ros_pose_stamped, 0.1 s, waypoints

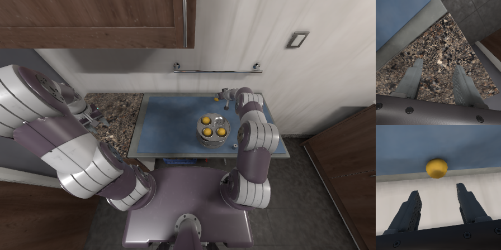R 721 -245 966, 70 14 -70, -20 98 -1, 58. L 332 427 1133, 7 5 -100, -67 74 0, 50. Base. Head 0 57. Camera 12 1 1653, 54 0 -84, 0 -100 0
right_pose: {position: {x: 0.7206, y: -0.2453, z: 0.9655}, orientation: {x: -0.096, y: 0.918, z: 0.035, w: 0.384}}
right_gripper: {position: 0.0582}
left_pose: {position: {x: 0.3321, y: 0.4270, z: 1.1334}, orientation: {x: -0.357, y: 0.933, z: 0.013, w: 0.040}}
left_gripper: {position: 0.0495}
base: {forward: 0.0000, left: 0.0000, turn_left: 0.000}
head: {pan: 0.002, tilt: 1.002}

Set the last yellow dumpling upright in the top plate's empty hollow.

right_pose: {position: {x: 0.7293, y: -0.2422, z: 0.9486}, orientation: {x: -0.096, y: 0.918, z: 0.035, w: 0.382}}
right_gripper: {position: 0.0552}
left_pose: {position: {x: 0.3327, y: 0.4267, z: 1.1333}, orientation: {x: -0.357, y: 0.933, z: 0.013, w: 0.040}}
base: {forward: -0.0002, left: 0.0004, turn_left: 0.000}
head: {pan: 0.005, tilt: 1.002}
